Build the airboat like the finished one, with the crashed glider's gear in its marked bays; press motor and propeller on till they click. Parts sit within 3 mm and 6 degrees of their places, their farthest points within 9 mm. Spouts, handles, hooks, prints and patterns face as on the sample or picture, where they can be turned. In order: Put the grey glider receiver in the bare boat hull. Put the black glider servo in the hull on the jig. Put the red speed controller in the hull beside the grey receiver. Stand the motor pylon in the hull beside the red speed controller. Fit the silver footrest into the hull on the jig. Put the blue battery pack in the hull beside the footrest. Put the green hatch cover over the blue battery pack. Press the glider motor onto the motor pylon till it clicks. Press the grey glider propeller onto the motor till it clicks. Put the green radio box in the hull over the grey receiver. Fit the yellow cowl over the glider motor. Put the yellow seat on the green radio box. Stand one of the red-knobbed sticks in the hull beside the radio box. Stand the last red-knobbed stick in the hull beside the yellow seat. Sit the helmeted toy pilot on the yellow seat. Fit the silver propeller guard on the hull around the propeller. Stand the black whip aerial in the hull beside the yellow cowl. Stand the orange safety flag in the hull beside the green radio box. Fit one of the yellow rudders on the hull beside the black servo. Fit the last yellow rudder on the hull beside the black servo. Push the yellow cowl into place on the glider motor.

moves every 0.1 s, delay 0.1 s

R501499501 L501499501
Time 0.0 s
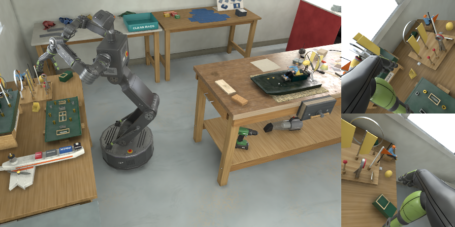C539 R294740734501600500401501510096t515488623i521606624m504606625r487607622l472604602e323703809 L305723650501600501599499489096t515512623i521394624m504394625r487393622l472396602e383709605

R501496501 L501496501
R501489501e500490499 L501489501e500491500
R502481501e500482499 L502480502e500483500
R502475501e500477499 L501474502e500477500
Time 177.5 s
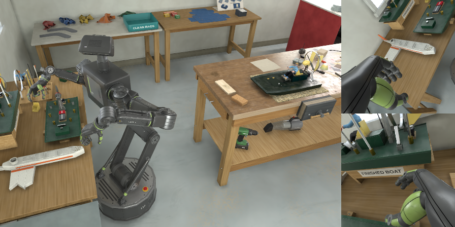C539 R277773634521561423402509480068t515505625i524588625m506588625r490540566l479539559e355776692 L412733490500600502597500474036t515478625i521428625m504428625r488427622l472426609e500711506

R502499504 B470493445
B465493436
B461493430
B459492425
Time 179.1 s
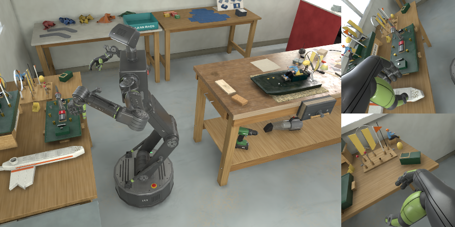C539 R353773734474561425408508538068t515505625i524588625m506588625r490540566l479539559e451776739 L385732539501600501566500425036t515478625i521428625m504428625r488427622l472426609e465711503

hold
hold
hold
hold
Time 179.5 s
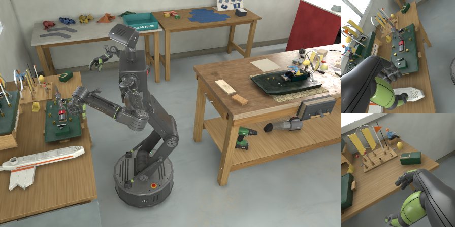C539 R353773734474561425408508538068t515505625i524588625m506588625r490540566l479539559e451776738 L385732539501600501566500425036t515478625i521428625m504428625r488427622l472426609e465711503

hold
R488501502504500498500
R475503504509499497500
R459504505516498495500
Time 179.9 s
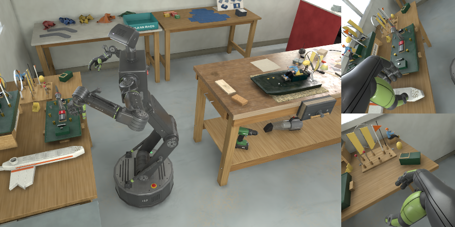C539 R350773735476564427408508538068t515505625i524588625m506588625r490540566l479539559e450775740 L385732539501600501566500425036t515478625i521428625m504428625r488427622l472426609e465711503

R448505505521499493500
R445503505524499492500
R447502505524499492500
R451502504524499493500
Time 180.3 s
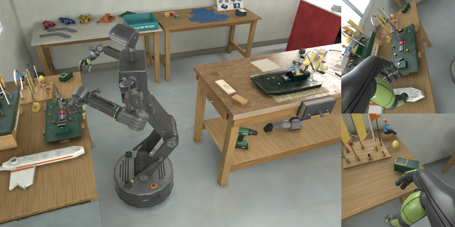C539 R326777738487587453408507537068t515505625i524588625m506588625r490540566l479539559e427759755 L385732539501600501566500425036t515478625i521428625m504428625r488427622l472426609e465711503

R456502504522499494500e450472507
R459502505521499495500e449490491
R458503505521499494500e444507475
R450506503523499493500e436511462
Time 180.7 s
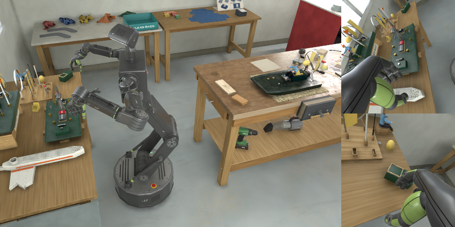C539 R310779741496598478407504537068t515505625i524588625m506588625r490540566l479539559e410752756 L384732539501600501566500425036t515478625i521428625m504428625r488427622l472426609e465711503

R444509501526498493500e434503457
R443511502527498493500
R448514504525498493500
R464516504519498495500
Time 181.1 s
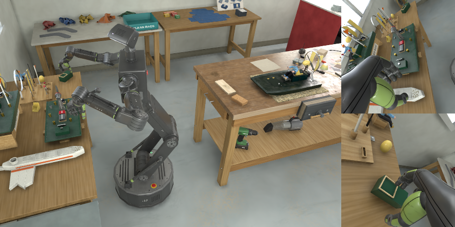C539 R287784744507599515407502536068t515505625i524588625m506588625r490540566l479539559e384753739 L384732539501600501566500425036t515478625i521428625m504428625r488427622l472426609e465711503

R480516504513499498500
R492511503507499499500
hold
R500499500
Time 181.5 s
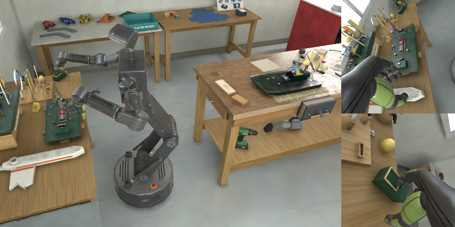C539 R279789746511595530406500535068t515505625i524588625m506588625r490540566l479539559e373750729 L384732539501600501566500425036t515478625i521428625m504428625r488427622l472426609e466711503

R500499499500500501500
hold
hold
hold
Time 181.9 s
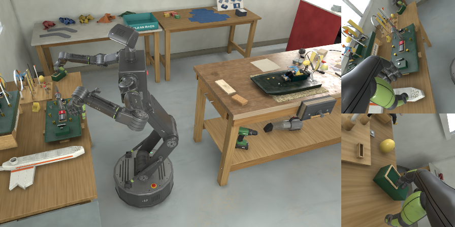C539 R279789746511595531406499535068t515505625i524588625m506588625r490540566l479539559e373750729 L384732539501600501566500425036t515478625i521428625m504428625r488427622l472426609e466711503

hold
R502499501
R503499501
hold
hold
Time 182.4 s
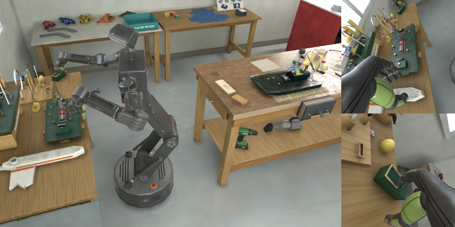C539 R280789746511595531406499534068t515505625i524588625m506588625r490540566l479539559e373750729 L384732539501600501566500425036t515478625i521428625m504428625r488427622l472426609e466711503

hold
R501494507
R501488513
R501485516
R501487515
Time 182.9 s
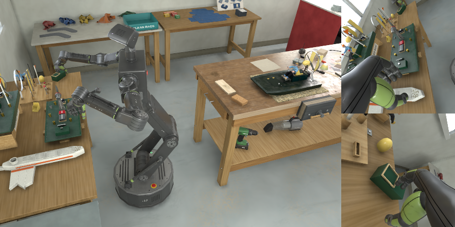C539 R279787749511595531406499535068t515505625i524588625m506588625r490540566l479539559e373749730 L384732539501600501566500425036t515478625i521428625m504428625r488427622l472426609e466711503

R501492510
R501496503500501500500
R501499500
R501499500500500500500
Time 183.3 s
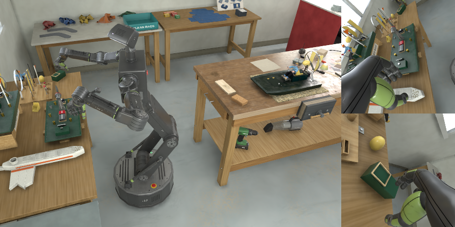C539 R280783753511595530406499535068t515505625i524588625m506588625r490540566l479539559e373747731 L384732539501600501566500425036t515478625i521428625m504428625r488427622l472426609e466711503

R501499500
B501500500
B508501500
B521504500
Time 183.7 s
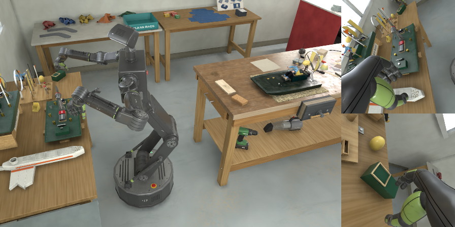C539 R279783753511595530406499535068t515505625i524588625m506588625r490540566l479539559e373747731 L384732539501600501566500425036t515478625i521428625m504428625r488427622l472426609e465711503

B533506500
B538506500
B533505500
B520503500
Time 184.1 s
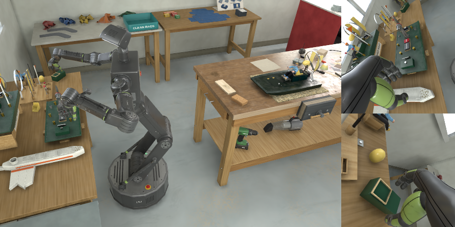C539 R265784749511595531406500535068t515505625i524588625m506588625r490540566l479539559e361747727 L370733535501600501566500425036t515478625i521428625m504428625r488427622l472426609e453711500

hold
hold
hold
hold
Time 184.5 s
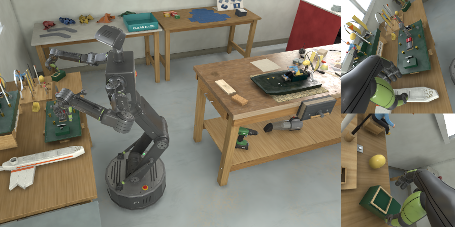C539 R264783749510595531406499535068t515505625i524588625m506588625r490540566l479539559e357747728 L369732535500600501566500425036t515478625i521428625m504428625r488427622l472426609e451710499

hold
hold
hold
hold
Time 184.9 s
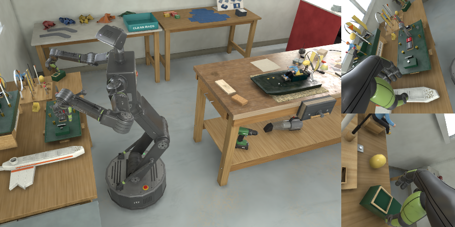C539 R263784748511595531406500535068t515505625i524588625m506588625r490540566l479539559e357747726 L367733535501600501566500425036t515478625i521428625m504428625r488427622l472426609e449711498

hold
hold
R501504499
R500510499 L499500500
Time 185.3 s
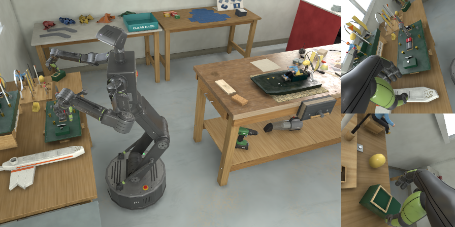C539 R263783748511595530406499535068t515505625i524588625m506588625r490540566l479539559e357747727 L368732535501600501566500425036t515478625i521428625m504428625r488427622l472426609e449711499

R501512500
R502509501
R503505501500500501500
R502501501
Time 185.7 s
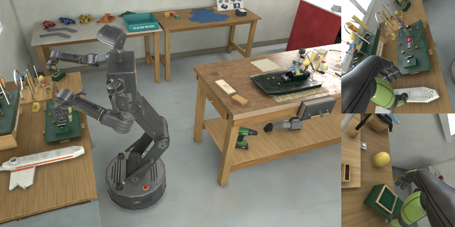C539 R263788748511595530406499535068t515505625i524588625m506588625r490540566l479539559e357748726 L368732535501600501566500425036t515478625i521428625m504428625r488427622l472426609e449711498

R501499501
hold
hold
hold
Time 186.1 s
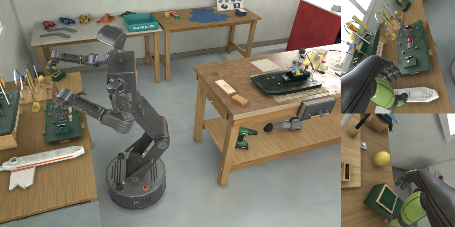C539 R263788748510595531406499535068t515505625i524588625m506588625r490540566l479539559e358749726 L368732535501600501566500425036t515478625i521428625m504428625r488427622l472426609e449711498

R501505502
R502511504500500499500
R502515505
R501514505t500505500i500494500m500495500
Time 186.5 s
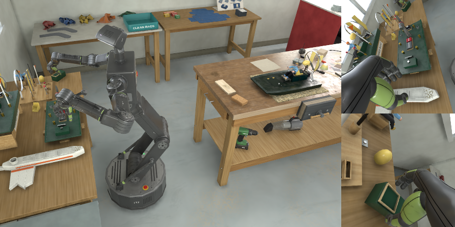C539 R264792749511595530406500535068t515505625i524588625m506588625r490540566l479539559e358749726 L368732535501600501566500425036t515478625i521428625m504428625r488427622l472426609e449711498

R502512505501501500500
R502509504t500505500i500494500m500495500
R502505502500500500500t500504500i500494500m500495500
Rt500504500m500495500
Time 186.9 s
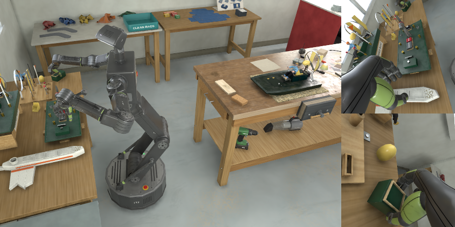C539 R264797751512594531407500536057t515510625i524581625m506583625r490540566l479539559e358751725 L368732535501600501566500425036t515478625i521428625m504428625r488427622l472426609e449711498

Rt500504500i500495500m500495500
Rt500499500i499500500m501495500
Rm501498500
Rt500509499i499496500m500497499r500500499
Rt501520498i500491499m499494498r500500497l500500497
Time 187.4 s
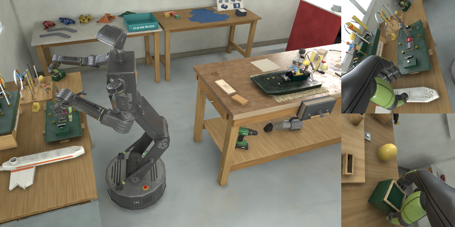C539 R264797751512594531407500536053t515510625i523579625m507578626r490540566l479539559e358751725 L368732535501600501566500425036t515478625i521428625m504428625r488427622l472426609e449711498

Rt501526496i499489498m499490497
R502497500t502523496i499489498r500500497l501500497
R503489498t502524496i499487498m500488497r500500497l501501498
R506481494r500500497l501501498
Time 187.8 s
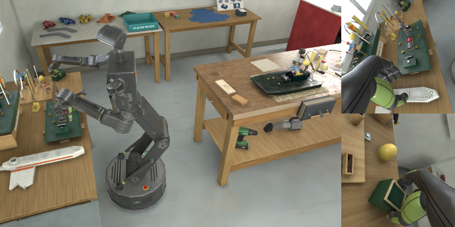C539 R264796751512594531407500536049t515513624i523578625m506578625r490540563l479539556e358751725 L368732535501600501566500425036t515478625i521428625m504428625r488427622l472426609e449711498

R513475483r500500497l500500498
R521473472r500500497l500500498
R529473464500498500500
R533474460500496500500r500501498l500501498
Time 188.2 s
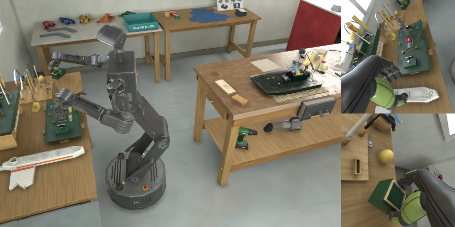C539 R270786742511594531406499535049t515513624i524577625m506578625r491540559l479540553e362752729 L368732535501600501566500425036t515478625i521428625m504428625r488427622l472426609e449711499

R536476458500493500500
R537477458499491499500e516502514
R539479458499490499500r499501499l500501499
R540480459500489499500
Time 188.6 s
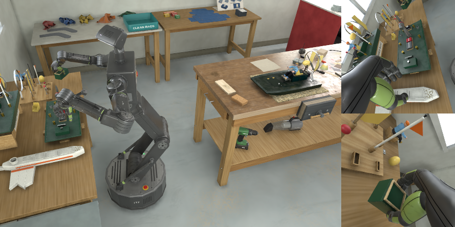C539 R286776725507594532403499524049t515513624i524577625m506578625r491541558l479541552e370755735 L368732535501600501566500425036t515478625i521428625m504428625r488427622l472426609e449711498

R540482459500488499500
R540484458499488499500r500501499
R541487458499488499500
R541491458500488499500
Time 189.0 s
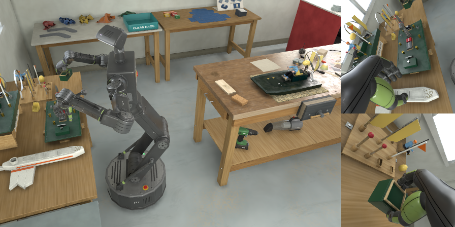C539 R302769707501594533400499507049t515513624i524577625m506578625r490542557l478542551e374756738 L368732535501600501566500425036t515478625i521428625m504428625r488427622l472426609e449711498

R537497458500489499500
R532503460499490499500
R523507467499492499500
R515509476499495499500
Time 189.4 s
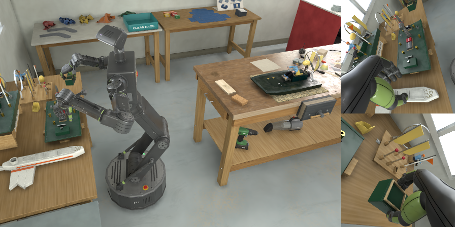C539 R317769690496594533400499491049t515513624i524577625m506578625r490542556l478542551e374760736 L368732535501600501566500425036t515478625i521428625m504428625r488427622l472426609e449711498

R508506487
R503501496500499500500
hold
hold
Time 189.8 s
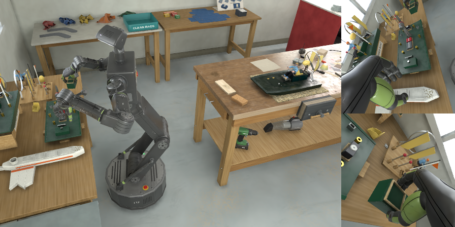C539 R320771685495594533401499488049t515513624i524577625m506578625r490542556l478542551e373762733 L368732534501600501566500425036t515478625i521428625m504428625r488427622l472426609e449711498

hold
hold
R500500502
hold
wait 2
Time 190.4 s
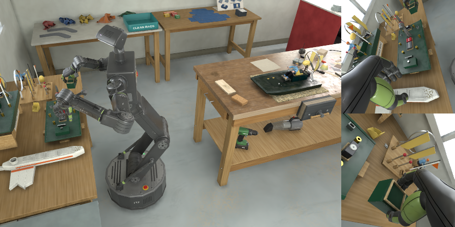C539 R319771685495594533401499488049t515513624i524577625m506578625r490542556l478542551e374762733 L368732535501600501566500425036t515478625i521428625m504428625r488427622l472426609e449711498

B499503500
B494511500
B487523500
B480534499
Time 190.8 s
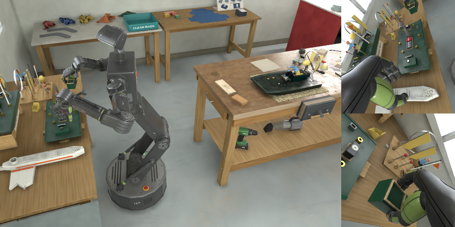C539 R320772684496595532401500488049t515513624i524577625m506578625r490542556l478542551e375762731 L369732533501600501566500425036t515478625i521428625m504428625r488427622l472426609e450711497

B475544499
B471550499
B469554499
B469554499
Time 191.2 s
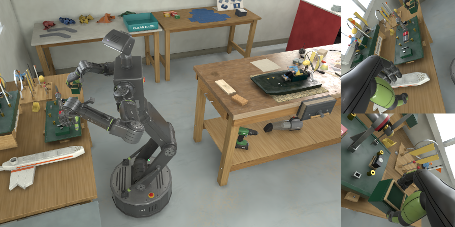C539 R335771665495594533401499488049t515513624i524577625m506578625r490542556l478542551e387762715 L383732514501600501566500425036t515478625i521428625m504428625r488427622l472426609e463711481

B470551499
B474545500
B479537500
B485527500
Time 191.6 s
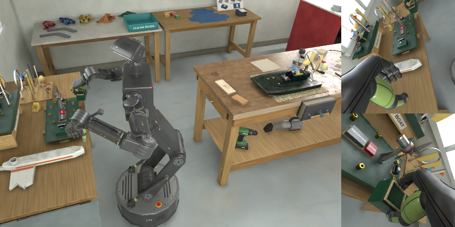C539 R349771645495594533401499488049t515513624i524577625m506578625r490542556l478542551e402762695 L398732494500600501566501425036t515478625i521428625m504428625r488427622l472426609e476711460

B491515499
hold
hold
hold
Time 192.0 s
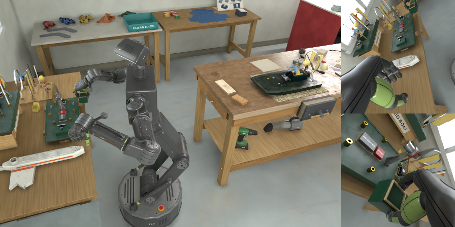C539 R353771640495594533401499489049t515513624i524577625m506578625r490542556l478542551e408762688 L401732489500600501566501425036t515478625i521428625m504428625r488427622l472426609e481711453

hold
hold
hold
hold
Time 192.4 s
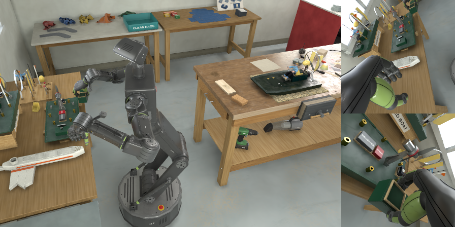C539 R352771641496594533401499489049t515513624i524577625m506578625r490542556l478542551e407762688 L400732490501600501566500425036t515478625i521428625m504428625r488427622l472426609e481711453

hold
Rt503524495r500501499
hold
R498499497
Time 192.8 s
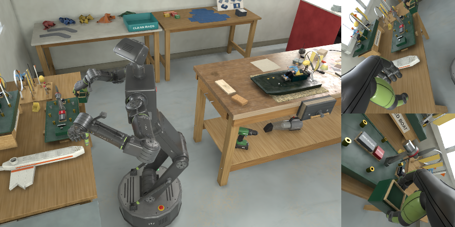C539 R353771640496594533401499489049t516513624i524577625m506577625r490543556l478542551e407762688 L400732490501600501566500425036t515478625i521428625m504428625r488427622l472426609e481711453

R493500487
R488500477
R483501470500499500500
R478502463500497500500
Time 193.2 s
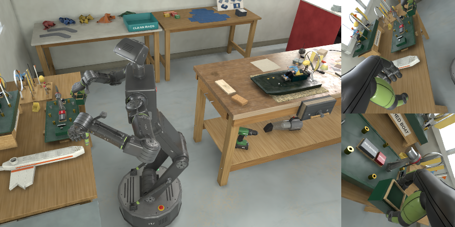C539 R349771634496594533401500488049t517513624i524577625m506577625r490543556l478542551e403763683 L401732490501600501566500425036t515478625i521428625m504428625r488427622l472426609e481711453

R475503457500495500500
R472503455500493500500
R470504455499492501500t501524496
R469505463499491501500
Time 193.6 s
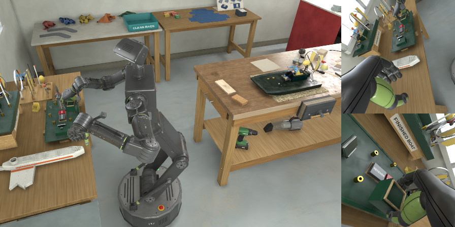C539 R337773615494594533402500481049t517513624i524577625m506577625r490543556l478542551e393764667 L400733489501600501566500425036t515478625i521428625m504428625r488427622l472426609e481711453

R467507479499491501500
R470509493499493500500
R481513500499495500500
R491513501
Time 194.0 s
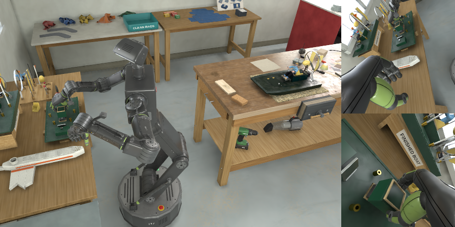C539 R324777606490594532405500470049t517513624i524577625m506577625r490543556l478542551e388762659 L400732490501600501566500424036t515478625i521428625m504428625r488427622l472426609e481711453

R498507502500499501500
hold
R501499501
Rt500524496
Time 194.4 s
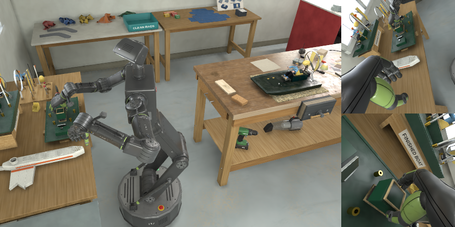C539 R322779606489594531405500468049t517513624i524577625m506577625r490543556l478542551e388763659 L400732490501600501566500425036t515478625i521428625m504428625r488427622l472426609e481711453

R501501501
R501504501500499500500
R501507501500498500500
R501508501
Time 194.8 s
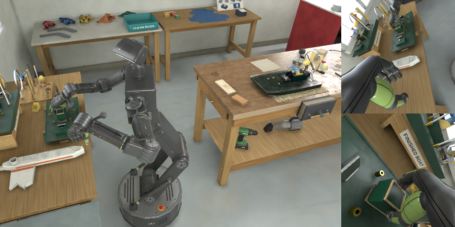C539 R322781606489594531405500467049t515513624i524577625m506577625r490543556l478542551e389763659 L400732490501600501566500425036t515478625i521428625m504428625r488427622l472426609e481711453

R501506501
hold
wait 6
R501499501500501500500
R501500501500502500500
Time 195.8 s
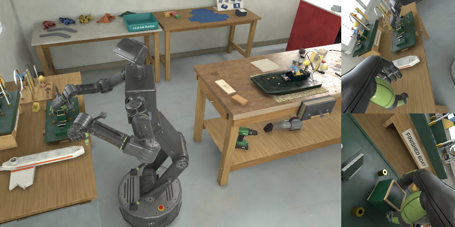C539 R322783606489594531406500467049t515513624i524577625m506577625r490543556l478542551e390764660 L400732490501600501566500425036t515478625i521428625m504428625r488427622l472426609e481711453

R501502501
R501504501500501501500
R501505501
R501505501
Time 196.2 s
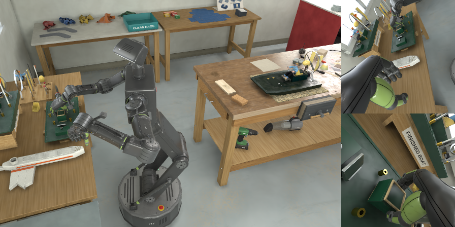C539 R322784606489594532405499469049t515513624i524577625m506577625r490543556l478542551e390765659 L400732490501600501566500425036t515478625i521428625m504428625r488427622l472426609e481711453

R501505501
R501505501
hold
R501499501
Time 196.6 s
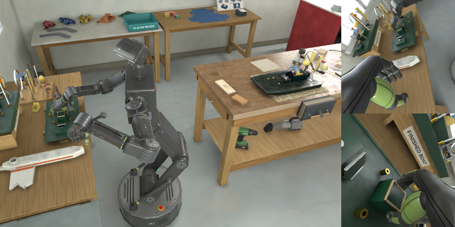C539 R322786606489594531405499469049t515513624i524577625m506577625r490543556l478542551e391765659 L400732490501600501566500425036t515478625i521428625m504428625r488427622l472426609e481711453

hold
hold
hold
hold
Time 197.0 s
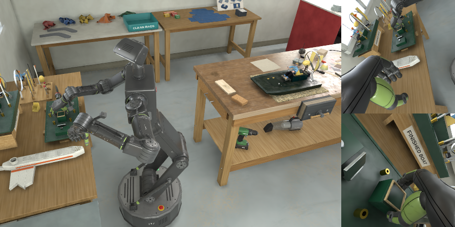C539 R322786606489594532405499469049t515513624i524577625m506577625r490543556l478542551e391765659 L400732490501600501566500425036t515478625i521428625m504428625r488427622l472426609e481711453

hold
Rt503525496m499489498
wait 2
Lt500501500i500499500
Lt500507501i500491502m500495501r500504498
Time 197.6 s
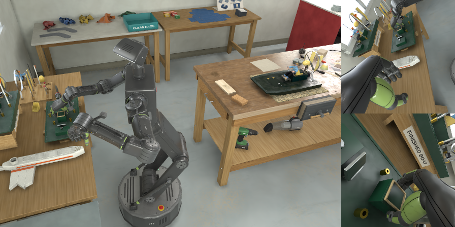C539 R322786606489594532405499469049t515513624i524577625m506577625r490543556l478542551e391765659 L400732490501600501566500425036t515478625i521428625m504428625r488427622l472426609e481711453

Lt500519501i501481502m501485502r501521487l503512497
Lt500528499i502472499m502474501r502533466l506529483
Lt500526497i502478497m502473499r502527456l507535461
Li501486497m502481498r501510464l503521458
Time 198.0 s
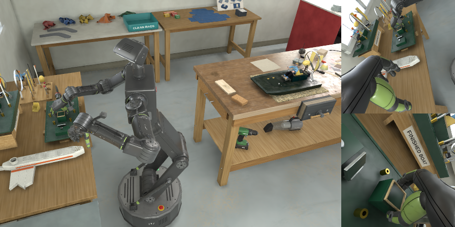C539 R322786606489594532405499469049t515513624i524577625m506577625r490543556l478542551e391765659 L400732490501600501566500425081t515501625i523403627m505407627r489456597l477449599e481711453

Lr500500480l500506471
Lr500499491l500499490
Lr500499496l501500498
Lr501500498l501500498
